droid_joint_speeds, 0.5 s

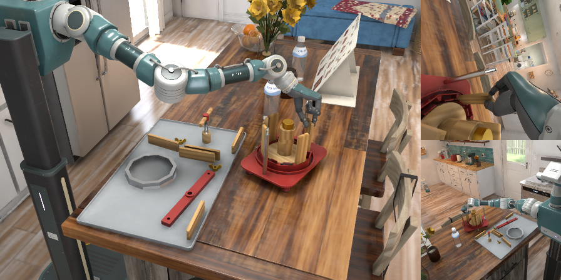R joints -34 65 51 59 33 -55 11, 205 -873 163, -32 -28 -90, 55 -84 7, 1, tips 15 35 124, 16 57 126, 7 45 62, -10 43 56, -22 42 51. Torso joints 885. Base. Camera -1012 -1026 904, 77 32 -56, 37 -93 -2

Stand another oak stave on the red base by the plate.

[-0.12, -0.04, 0.36, 0.20, 0.00, -0.24, -0.12, 0.90, 0.002, -0.019, 0.001, -0.002, 0.021, 0.001, 0.000, -0.001, 0.007, 0.000, -0.005, 0.006, 0.001, -0.004, 0.004, 0.000, 0.000, 0.000, 0.000]
